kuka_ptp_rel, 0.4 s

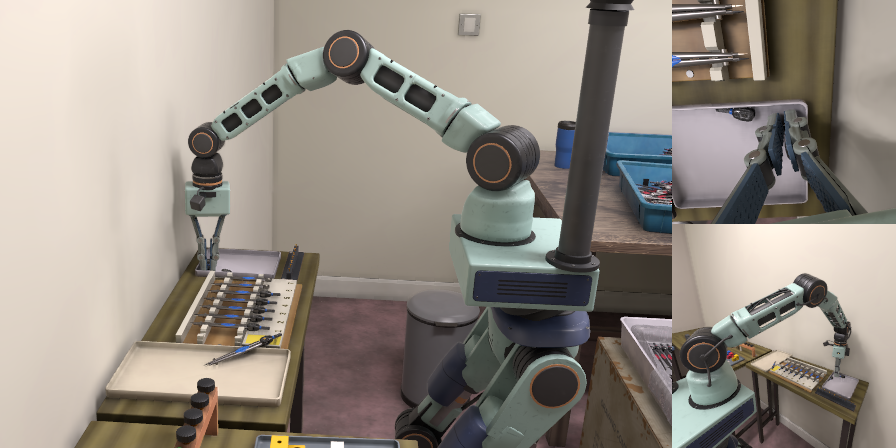R joints 32 61 23 71 -25 53 74, 616 -198 824, 1 0 -100, 98 20 1, 5. Torso joints 367. Base. Camera 300 1355 1471, 2 -94 -33, -100 -3 4

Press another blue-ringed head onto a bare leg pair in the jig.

PTP_REL {A1 1.01, A2 -1.05, A3 0.48, A4 2.12, A5 -0.52, A6 -0.80, A7 0.26}
GRIP(6.1)
